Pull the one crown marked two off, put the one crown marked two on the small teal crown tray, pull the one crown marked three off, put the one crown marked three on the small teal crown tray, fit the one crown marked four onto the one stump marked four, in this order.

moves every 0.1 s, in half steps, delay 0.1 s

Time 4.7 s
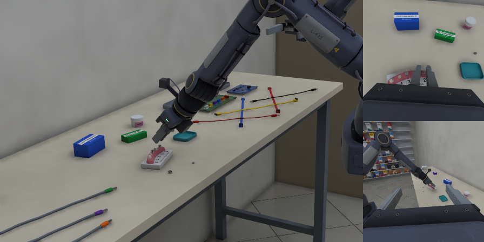C518 R575581716428507431431500573110e663517735 L477643657445574538557500582012e553539611

L501508497
L502506499
L503506501
hold
hold
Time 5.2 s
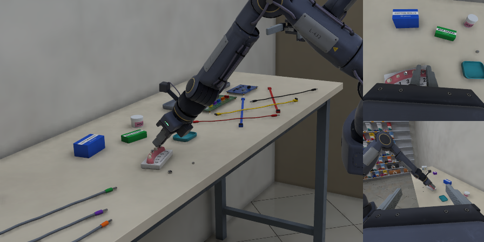C518 R575581716428507431431500573110e663517735 L477646657445574539557500582012e552540613

hold
L502498499500500500487
hold
hold
hold
hold
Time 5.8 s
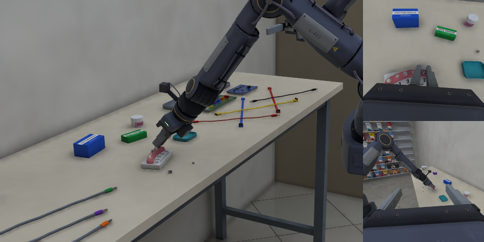C518 R575581716428507431431500573110e663517735 L477646657445574538557500582012e552540613

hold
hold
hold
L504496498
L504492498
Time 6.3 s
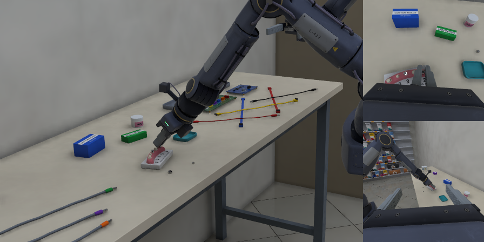C518 R575581716427507431431500573110e663517735 L477646657445574539557500582008e552540613

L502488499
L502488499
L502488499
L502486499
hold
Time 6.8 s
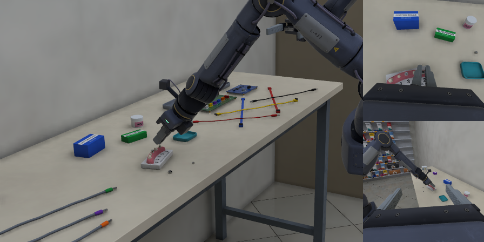C518 R575581716428507431431500573110e663517735 L477643656445574538557500582008e553539609

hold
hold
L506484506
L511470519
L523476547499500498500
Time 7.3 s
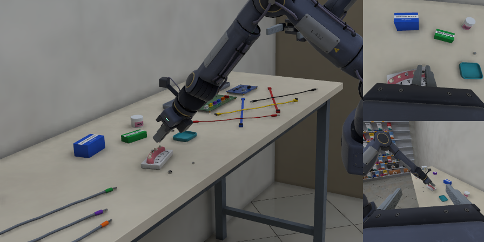C518 R575581716428507431431500573110e663517735 L477641657445574538557500582008e553538608

L534490575
L540500590
L543502595
L541506592499500503500
L539512588
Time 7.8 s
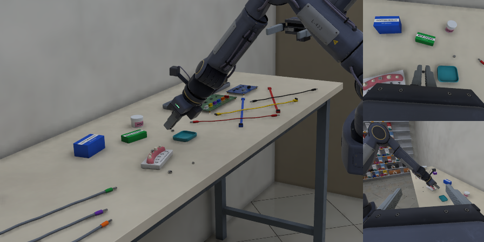C518 R575581716427507431431500573110e663517735 L486639676446575538557500582008e561535629

L533522573
L525532555
L515536528
L507532508500502500500
L501520497
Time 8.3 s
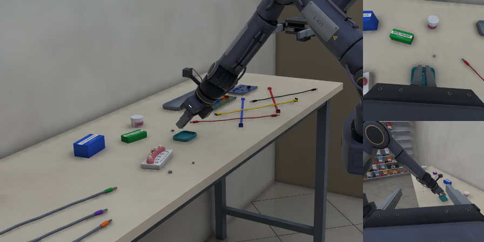C518 R575581716427507431431500573110e663517735 L493646694445574538557500582008e570541652

hold
hold
hold
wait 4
L503504496
L503510496
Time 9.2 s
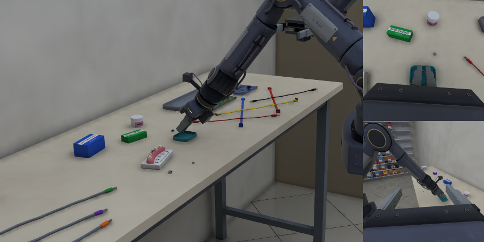C518 R575581716427507431431500573110e663517735 L493649694446575538558500581008e570543654

L503512496
L502510499
L502506499
L502504499
hold
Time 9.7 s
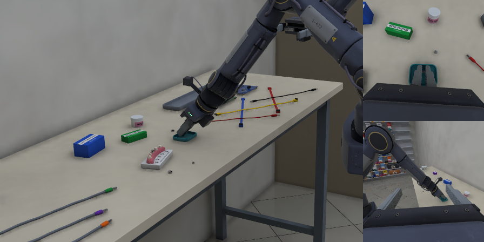C518 R575581716428507431431500573110e663517735 L494652694446575538558500581008e570545656

hold
L501500497500500500510
L501500497502500499505
hold
L501500497500500500500
hold
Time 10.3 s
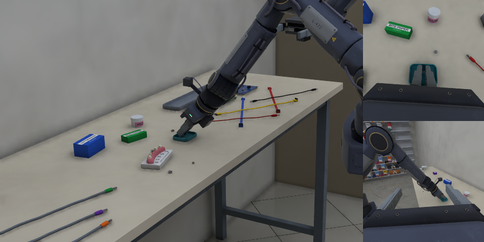C518 R575581716427507431431500573110e663517735 L494652694446575539558500581017e570545656

hold
hold
hold
L502474499500498500500
L499452494
L489438472500492500500
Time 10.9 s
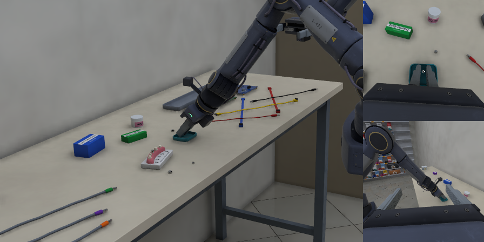C518 R575581716428507431431500573110e663517735 L494650694446575538558500582013e570544655

L477438446500486500500
L467452422500484500500
L461474407500482500500
L457490400500482500500
L457496396500482500500
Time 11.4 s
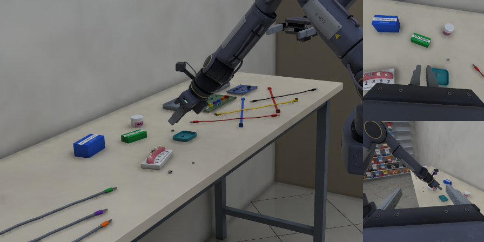C518 R575581716428507431431500573110e663517735 L487637678441575531547500588013e568534640

L457498396500480500500
L458502398501480502500
L463508411501486502500
L468516424500488500500
L479524452500492500500
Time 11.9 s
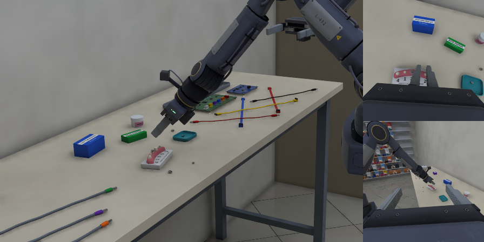C518 R575581716428507431431500573110e663517735 L475638652437574522532500595013e562534629

L492530481500496500500
L500520496
hold
hold
hold
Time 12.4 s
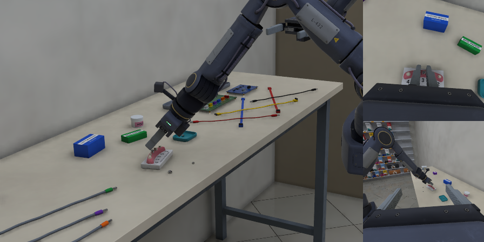C518 R575581716427507431431500573110e663517735 L472643646436574519528500596013e558538630

hold
hold
L503498501
L504500503
hold
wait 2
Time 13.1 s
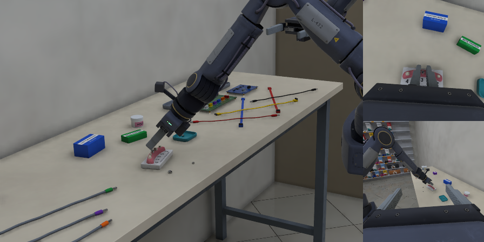C518 R575581716427507431431500573110e663517735 L472644646436574519529500596013e559538631

L501500497
L501504497
L501508497e494506501
L502508499e495508503
L502506499e497508506
L502504499e498506505
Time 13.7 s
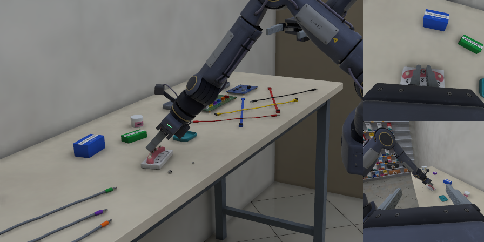C518 R575581716427507431431500573110e663517735 L472645646436574519529500596013e558539632

Le496504502
L502500499
hold
hold
L502498499500500500487
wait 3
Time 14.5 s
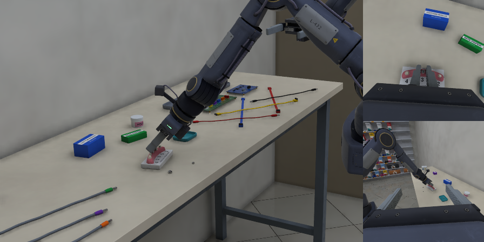C518 R575581716428507431431500573110e663517735 L472646646436574519529500596013e558540633

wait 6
L501500497
hold
hold
L501496497
L501492497
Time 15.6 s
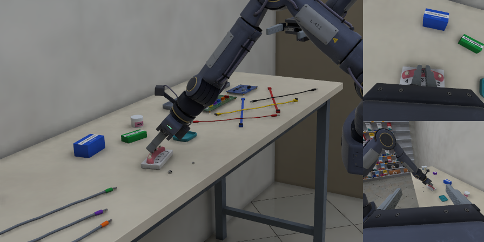C518 R575581716427507431431500573110e663517735 L472646646436574519529500596009e558540632

L501488497
L501488497
L502486499
L503486501
L502490499
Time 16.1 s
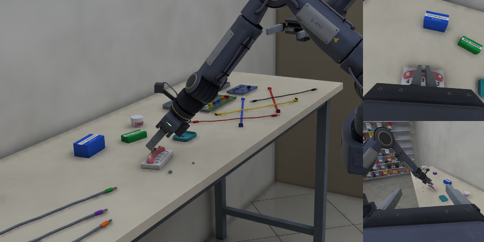C518 R575581716428507431431500573110e663517735 L472643646436574519529500596009e558538630

hold
hold
hold
L506484506
L512470518
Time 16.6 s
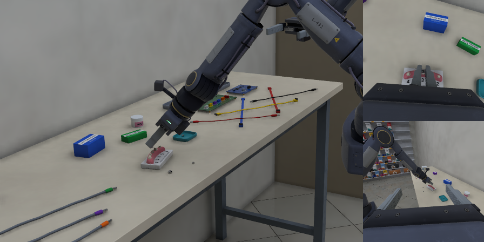C518 R575581716428507431431500573110e663517735 L472642646436574519529500596009e558537629

L527474545
L539488572500502500500
L547500586500504500500
L549502589
L550504587500504500500
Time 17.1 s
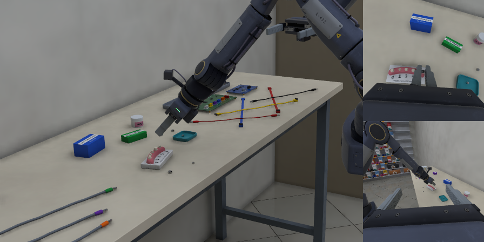C518 R575581716427507431431500573110e663517735 L480638660436575520530500595009e566534639

L550506587500504500500
L548508588500504500500
L548512588500504500500
L541522571
L531530552501502502500
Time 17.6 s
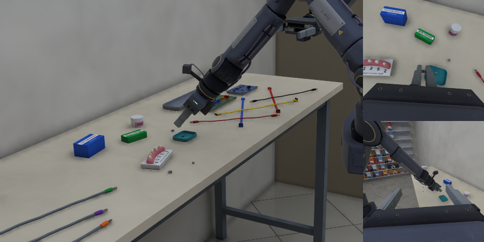C518 R575581716427507431431500573110e663517735 L494641686437575522534500594009e581539659

L516534530
L508532510500502500500
L501520497
hold
hold
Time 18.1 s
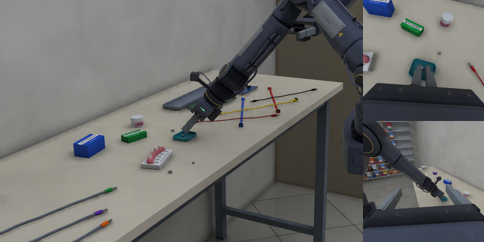C518 R575581716427507431431500573110e663517735 L497648692437574523535500594009e583545666

hold
L502504499
L502508499
L502510499
L502510499
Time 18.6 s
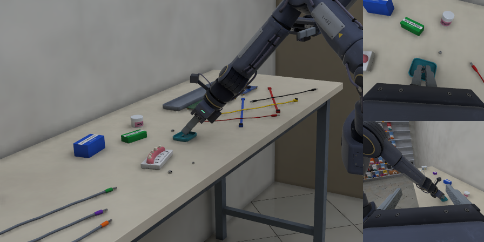C518 R575581716427507431431500573110e663517735 L497650692437574523535500594009e583546667

L501508497
L501506497
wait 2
L501498497500500500510
L501498497500500500504
hold
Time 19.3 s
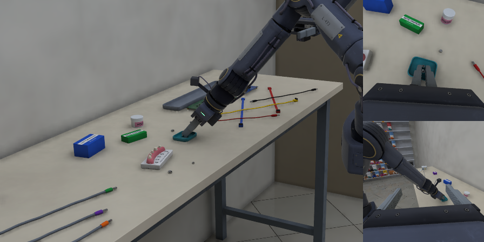C518 R575581716428507431431500573110e663517735 L497652692437574523535500594009e584548669

hold
hold
hold
hold
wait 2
L501476497499504498504
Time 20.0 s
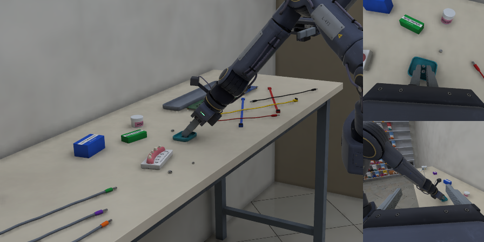C518 R575581716428507431431500573110e663517735 L497652692437574523535500594013e584548669

L501456502497508495500
L495456512494516489500
L486458524491522487500
L477466533490526485500e391498372
L473478542488530482500
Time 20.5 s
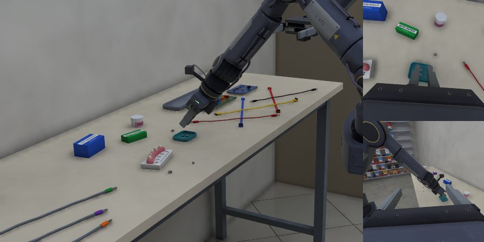C518 R575581716427507431431500573110e663517735 L496643695445580526545502589017e570538649

L470492546488530482500
L470502546489530481500
L474518544489532481500
L479534537488532482500
L489542522490524485500
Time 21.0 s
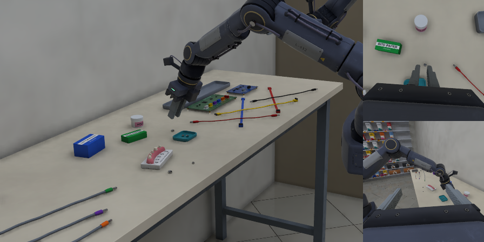C518 R575581716427507432431500573110e663517735 L487642707467590528568502573017e548554634

L498542508494516489500
L503526501498508496500
L502510499
hold
hold
